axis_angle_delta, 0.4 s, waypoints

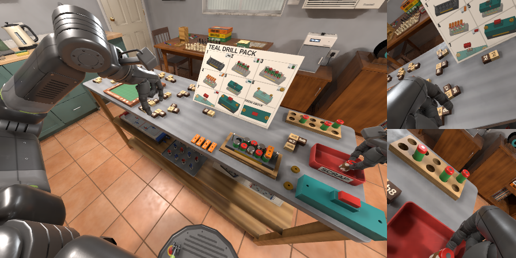R 482 -386 21, -1 0 -100, 95 -30 -1, 8, tips 16 31 124, 15 62 125, 7 45 62, -10 43 56, -22 42 51. L 421 259 171, 0 -1 -100, -100 1 0, 39, tips 15 -9 124, 15 -84 125, 6 -43 74, -10 -40 66, -21 -39 60. Base. Head 18 40. Camera 134 26 416, 64 24 -73, 31 -95 -4

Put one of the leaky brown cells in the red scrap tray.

right position: 0.0 0.0 -0.3; rotation: -0.28 -0.94 0.19 0.1; gripper: 0.0; thumb: 0.0 0.2 0.0; index: 0.0 -0.1 0.0; middle: 0.0 0.0 0.0; ring: 0.0 -0.1 0.1; little: 0.0 0.0 0.0
left position: 0.0 0.0 0.0; rotation: -0.98 0.18 -0.09 0.1; gripper: 3.9; thumb: 0.1 -0.1 0.0; index: 0.0 0.0 0.0; middle: 0.0 0.0 0.0; ring: 0.0 0.0 0.0; little: 0.0 0.0 0.0
base: 0.0 0.0 0.0
